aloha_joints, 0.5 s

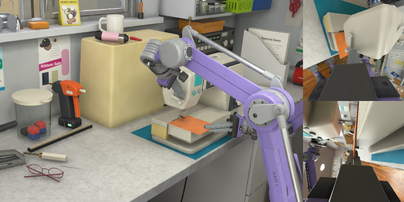R joints 24 -2 128 97 82 -12, 398 -111 854, 53 85 0, 0 0 -100, 2. L joints -5 10 62 45 77 -6, 469 -27 988, 0 -71 -71, 0 -71 71, 0. Torso joints 72. Camera -288 1072 1426, 59 -73 -33, -76 -64 6
[-0.080, 0.170, 1.075, 0.789, 1.348, -0.108, 0.00, 0.411, -0.028, 2.226, 1.691, 1.438, -0.216, 0.03, 0.072]

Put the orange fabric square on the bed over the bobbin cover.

[-0.079, 0.165, 1.093, 0.789, 1.349, -0.109, 0.00, 0.407, -0.020, 2.225, 1.693, 1.433, -0.217, 0.35, 0.072]
